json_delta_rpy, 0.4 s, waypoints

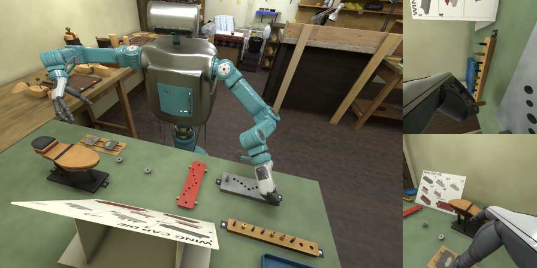R 492 -264 1044, -5 57 -82, 100 9 0, 96, tips 15 -12 123, 21 106 124, 4 106 125. L 587 529 924, 7 67 -74, -99 0 -10, 0, tips 15 -35 124, 16 -55 125, 7 -45 63. Base. Camera 953 332 1478, -73 -16 -66, -26 97 6

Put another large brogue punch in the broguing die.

{"right": {"position": {"x": -0.1, "y": 0.0, "z": 0.3}, "thumb": {"thumb_x": 0.0, "thumb_y": 0.1, "thumb_z": 0.0}, "index": {"index_x": 0.0, "index_y": -0.1, "index_z": 0.0}}, "left": {"position": {"x": -61.6, "y": -51.9, "z": -2.2}, "rotation": {"roll": -0.1, "pitch": 0.0, "yaw": 7.0}, "thumb": {"thumb_x": 0.8, "thumb_y": -7.6, "thumb_z": -2.6}, "index": {"index_x": 0.9, "index_y": 7.8, "index_z": -2.8}, "middle": {"middle_x": 0.0, "middle_y": 0.0, "middle_z": -0.3}}}
